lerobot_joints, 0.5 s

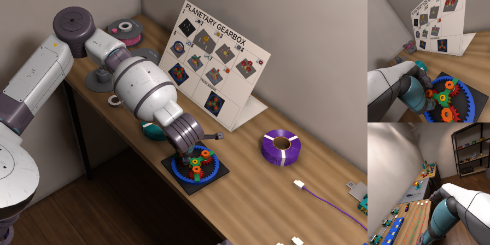R joints 21 104 34 138 -127 90 -27, 647 -413 273, 77 14 -62, 16 -99 -2, 119, tips 21 -14 152, 30 130 154, 6 130 155. L joints 148 40 -113 116 84 -107 150, 677 204 54, 1 -2 -100, -19 -98 1, 31, tips 22 -32 153, 34 -84 154, 9 -84 155. Torso joints 290. Base. Camera 318 -625 1143, 27 63 -72, 92 -39 0
{"right_j1.pos": 20.8, "right_j2.pos": 104.3, "right_j3.pos": 33.6, "right_j4.pos": 138.3, "right_j5.pos": -126.8, "right_j6.pos": 89.7, "right_j7.pos": -26.6, "right_grip.pos": 100, "right_thumb_x.pos": 21.4, "right_thumb_y.pos": -13.6, "right_thumb_z.pos": 151.9, "right_index_x.pos": 29.9, "right_index_y.pos": 129.6, "right_index_z.pos": 153.6, "right_middle_x.pos": 5.8, "right_middle_y.pos": 130.2, "right_middle_z.pos": 154.5, "left_j1.pos": 148.2, "left_j2.pos": 39.9, "left_j3.pos": -113.2, "left_j4.pos": 116.3, "left_j5.pos": 83.7, "left_j6.pos": -106.6, "left_j7.pos": 150.2, "left_grip.pos": 26, "left_thumb_x.pos": 21.8, "left_thumb_y.pos": -32.5, "left_thumb_z.pos": 153.1, "left_index_x.pos": 33.6, "left_index_y.pos": -83.9, "left_index_z.pos": 154.3, "left_middle_x.pos": 9.1, "left_middle_y.pos": -83.9, "left_middle_z.pos": 154.7, "t1.pos": 290.1, "forward.pos": 0.0, "left.pos": 0.0, "turn_left.pos": 0.0}

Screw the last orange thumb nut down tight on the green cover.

{"right_j1.pos": 20.9, "right_j2.pos": 104.0, "right_j3.pos": 33.6, "right_j4.pos": 138.2, "right_j5.pos": -126.8, "right_j6.pos": 89.6, "right_j7.pos": -26.9, "right_grip.pos": 100, "right_thumb_x.pos": 21.2, "right_thumb_y.pos": -13.5, "right_thumb_z.pos": 151.9, "right_index_x.pos": 30.0, "right_index_y.pos": 129.5, "right_index_z.pos": 153.6, "right_middle_x.pos": 5.7, "right_middle_y.pos": 130.2, "right_middle_z.pos": 154.5, "left_j1.pos": 150.6, "left_j2.pos": 35.8, "left_j3.pos": -117.2, "left_j4.pos": 111.0, "left_j5.pos": 93.9, "left_j6.pos": -107.6, "left_j7.pos": 162.0, "left_grip.pos": 26, "left_thumb_x.pos": 22.2, "left_thumb_y.pos": -33.1, "left_thumb_z.pos": 152.6, "left_index_x.pos": 33.7, "left_index_y.pos": -83.8, "left_index_z.pos": 154.3, "left_middle_x.pos": 9.1, "left_middle_y.pos": -84.1, "left_middle_z.pos": 154.2, "t1.pos": 290.0, "forward.pos": 0.0, "left.pos": 0.0, "turn_left.pos": 0.0}
